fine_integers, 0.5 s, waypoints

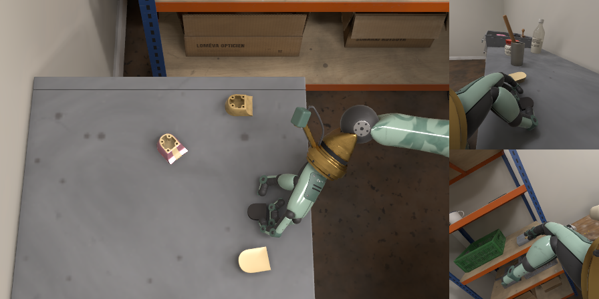R 454 58 327, 51 81 -28, 85 -53 1, 81, tips 13 -10 103, 18 89 104, 3 90 105. L 234 531 12, 1 78 -63, 100 -1 0, 21, tips 13 -16 91, 14 -63 91, 5 -37 62. Camera -105 582 1109, 37 0 -93, 0 -100 0
45411,5785,32663,-18605,-10453,-14101,8060,1258,-1032,10331,1784,8896,10429,337,8961,10529,23350,53067,1155,-17002,-16855,-8078,2091,1338,-1629,9053,1356,-6295,9100,520,-3665,6206

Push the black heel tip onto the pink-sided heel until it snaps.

45419,5635,32679,-18593,-10439,-14119,8060,1258,-1031,10331,1784,8896,10429,337,8961,10529,23089,53487,6,-17016,-16839,-8099,2370,1316,-1479,9090,1291,-6442,9135,521,-3669,6244
